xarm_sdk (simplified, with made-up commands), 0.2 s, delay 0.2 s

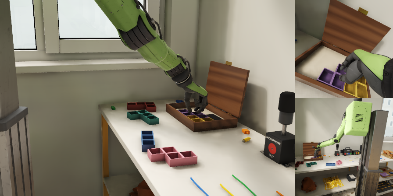R 479 -575 801, 17 3 -98, 27 -96 2, 15, tips 15 33 124, 24 61 125, 6 64 126, -10 40 66. Base. Camera -695 -394 1154, 97 0 -25, 1 -100 2
arm.set_servo_cartesian([479.4, -575.3, 801.3, 179.1, -10.1, 16.0])
arm.set_gripper_position(130)
arm.move_thumb(14.8, 33.0, 124.3)
arm.move_index(23.7, 61.1, 125.4)
arm.move_middle(6.0, 64.1, 125.8)
arm.move_ring(-10.0, 40.3, 65.8)
base.move(0.0, 0.0, 0.0)

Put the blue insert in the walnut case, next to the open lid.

arm.set_servo_cartesian([421.7, -596.6, 856.8, 175.2, -9.8, 4.8])
arm.set_gripper_position(119)
arm.move_thumb(14.8, 33.1, 124.3)
arm.move_index(23.7, 60.9, 125.3)
arm.move_middle(6.0, 61.7, 125.4)
arm.move_ring(-10.0, 40.3, 65.9)
